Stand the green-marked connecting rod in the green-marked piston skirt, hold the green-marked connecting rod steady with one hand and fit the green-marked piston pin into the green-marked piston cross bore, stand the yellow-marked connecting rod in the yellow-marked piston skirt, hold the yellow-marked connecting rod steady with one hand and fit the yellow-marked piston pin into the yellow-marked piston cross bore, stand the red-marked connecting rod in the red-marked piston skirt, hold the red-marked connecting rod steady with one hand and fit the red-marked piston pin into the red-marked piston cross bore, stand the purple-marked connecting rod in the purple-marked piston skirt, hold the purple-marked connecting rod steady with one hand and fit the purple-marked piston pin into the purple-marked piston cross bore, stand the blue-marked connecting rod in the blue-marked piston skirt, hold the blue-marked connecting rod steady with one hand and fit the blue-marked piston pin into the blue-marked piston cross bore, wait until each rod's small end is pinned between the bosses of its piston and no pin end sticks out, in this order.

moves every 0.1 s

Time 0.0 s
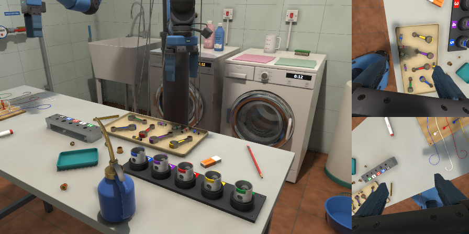C523 R370535520498599485437511577094e400507596 L506562474500599487429491430094e503531557

hold
B500501500
B500505500
B501510501
B501516502
B501521502
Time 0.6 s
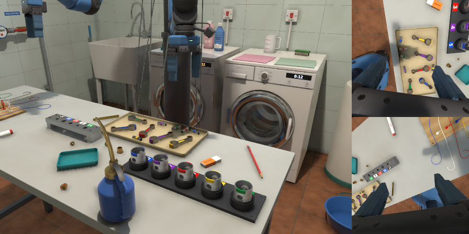C523 R372535517498599484436511576094e403507593 L508562472500599487429491430094e505531554

B501525502
B502529503
B502534503
B502539503
B502542503
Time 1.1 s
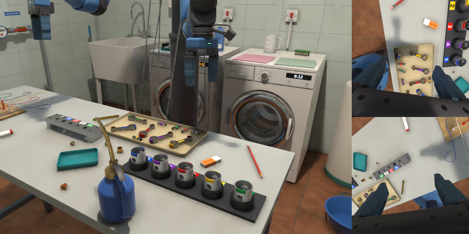C523 R385535503499599485436511576094e415507579 L522562459500599487430491429094e518531542

B502545504
B502548505
B502551505
B502554504
B503555504
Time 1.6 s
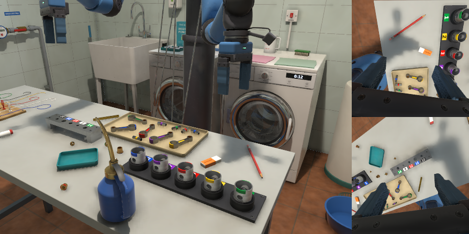C523 R407535481499599485434511575094e435507558 L543562440500599487431491428094e538531522

B503557505
B503558506
B503559505
B503559505
B502558505
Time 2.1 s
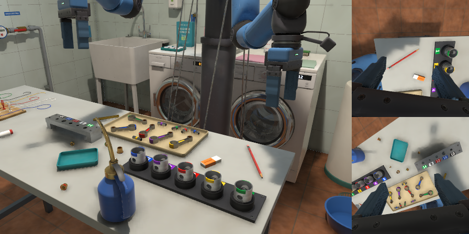C523 R431535455499599485433511573094e458507534 L569562417501599487432491427094e562531499

B502557505
B503557505
B503555505
B503553505
B502550504
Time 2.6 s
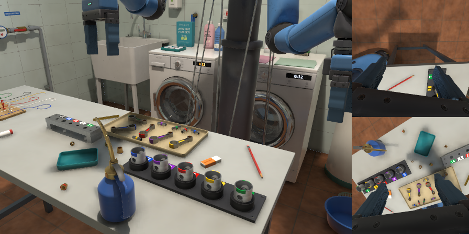C523 R456535431499599485431511572094e481507510 L594562396501599487434491426094e586531478

B502548504
B502545504
B502541504
B502537503
L499499501 B502533503
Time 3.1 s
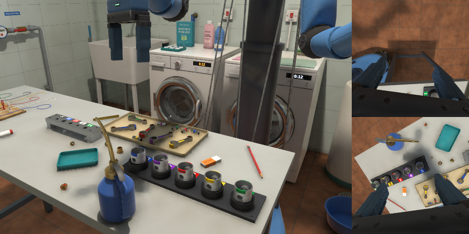C523 R475535413499599485430510571094e499507493 L614562380501599487435491425094e604531462

B502528503
B501523502
B501519501
B501515501
R499499502 B500509501
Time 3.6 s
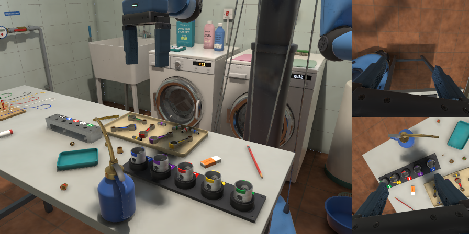C523 R485535404499599485430510571094e508507483 L624562371501599487435491424094e614531454

B500504501
hold
hold
hold
hold
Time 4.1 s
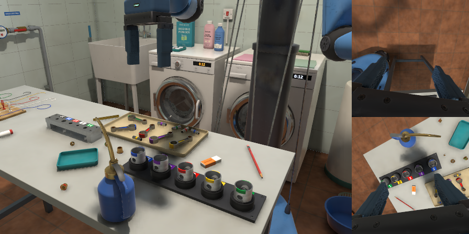C523 R486535404500599485430511570094e509507483 L625562371501599487435491424094e614531453

hold
R501501502499504500460 L496500501500499501460
R499502506499509500460 L489500504500499503460
R497504511498516499460 L481500508501498506460
R496506515496523499500 L473500511501497508500
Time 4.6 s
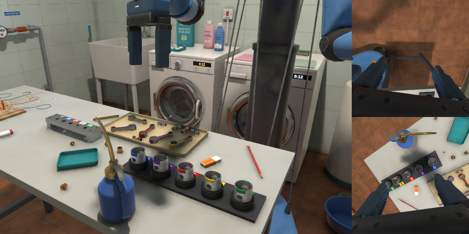C523 R485536406498599483441512579094e510510486 L620562373497599488438488423090e614531455

R496508518496528499500 L464499513501496509460
R496509520496530498460 L458499515502495511460
R496509520496531498460 L456500516504495513465
R497509521497532498467 L455500516505494513500
R497509521498532497500 L454501517507494512500
